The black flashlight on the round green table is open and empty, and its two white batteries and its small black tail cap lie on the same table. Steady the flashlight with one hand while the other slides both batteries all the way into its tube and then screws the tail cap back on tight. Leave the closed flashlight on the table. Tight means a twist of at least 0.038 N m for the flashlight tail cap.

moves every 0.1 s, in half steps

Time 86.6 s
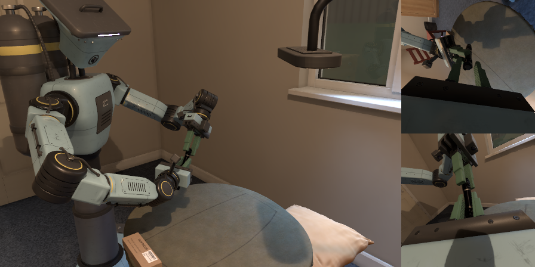C519 R485617513533494594594512468018e418584417 L486612516469572438555567550030e466605608

hold
L500500500502494506500
L500500500515464533500
L499500498529434560500
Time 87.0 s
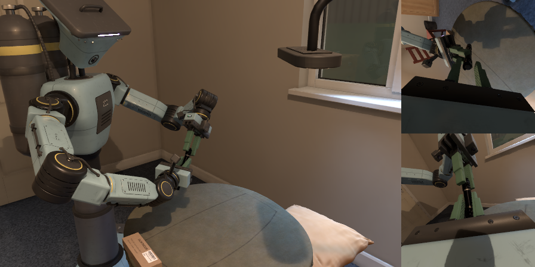C519 R485617513533494594594512468018e418584417 L486612516469572438545569557030e466605608

L500500500537418574500
L500500500537414575500
L500500500537412575500e496508495
L500500500537412575500
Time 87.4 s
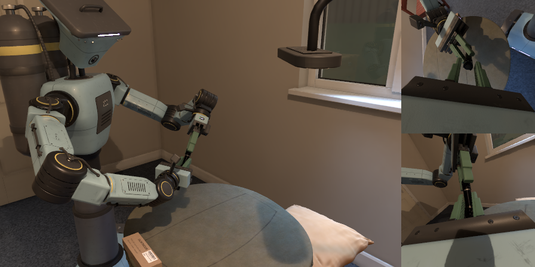C519 R485617513533494594594512468018e418584417 L486612516469572438466552578030e466605607

L497500499536412578500
L500498500536414576500
L500500500537414575500
L500500500537414575500e497506493
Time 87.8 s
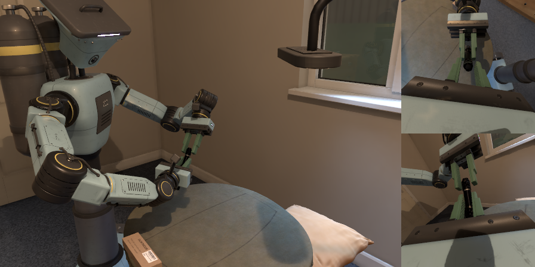C519 R485617513533494594594512468018e418584417 L485612516469572438409497542030e465606607

L500500500537412575500
L500500500537414575500
L500500500536414578500
L500500500536414576500
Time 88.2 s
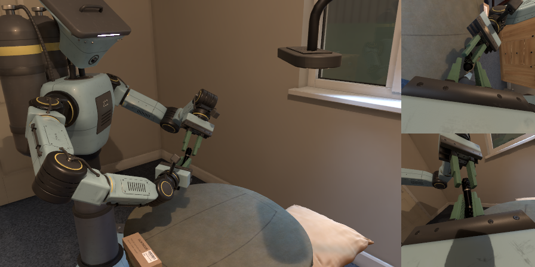C519 R485617513533494594594512468018e418584417 L486612516469572438421444475030e465607605

L500500500537412575500e495508493
L500500500537414575500
L500500500538414577500
L500500500538414577500
